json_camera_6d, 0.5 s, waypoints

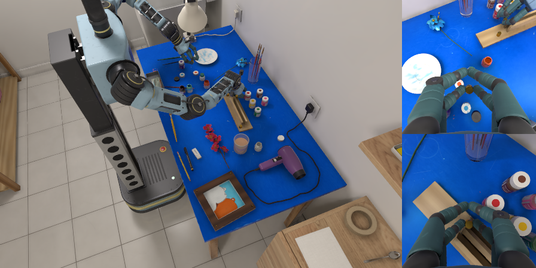R 205 -228 1515, 26 15 95, 88 37 -30, 0, tips 19 -7 131, 19 6 130, -19 14 131, -19 -14 131. L -38 -419 1542, 59 52 62, -15 82 -55, 0, tips 18 4 130, 19 -9 130, -19 -13 131, -19 15 131. Base. Camera 1185, -5 -56 -83
{"right": {"position": [0.205, -0.228, 1.515], "rotation": [0.401, -0.916, 0.032, 0.878, 0.374, -0.299], "gripper": 0.000, "thumb": [0.019, -0.007, 0.131], "index": [0.019, 0.006, 0.130], "middle": [-0.019, 0.014, 0.131], "ring": [-0.019, -0.014, 0.131]}, "left": {"position": [-0.038, -0.419, 1.542], "rotation": [0.790, -0.232, -0.568, -0.150, 0.825, -0.546], "gripper": 0.000, "thumb": [0.018, 0.004, 0.130], "index": [0.019, -0.009, 0.130], "middle": [-0.019, -0.013, 0.131], "ring": [-0.019, 0.015, 0.131]}, "base": [0.000, 0.000, 0.000]}

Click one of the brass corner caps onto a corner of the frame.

{"right": {"position": [0.198, -0.304, 1.402], "rotation": [0.401, -0.915, 0.032, 0.879, 0.375, -0.296], "gripper": 0.001, "thumb": [0.019, -0.006, 0.130], "index": [0.019, 0.003, 0.129], "middle": [-0.019, 0.009, 0.130], "ring": [-0.019, -0.009, 0.129]}, "left": {"position": [-0.048, -0.257, 1.452], "rotation": [0.713, 0.115, -0.691, -0.545, 0.710, -0.445], "gripper": 0.000, "thumb": [0.018, 0.002, 0.129], "index": [0.019, -0.006, 0.129], "middle": [-0.019, -0.009, 0.130], "ring": [-0.019, 0.011, 0.130]}, "base": [0.000, 0.000, 0.000]}
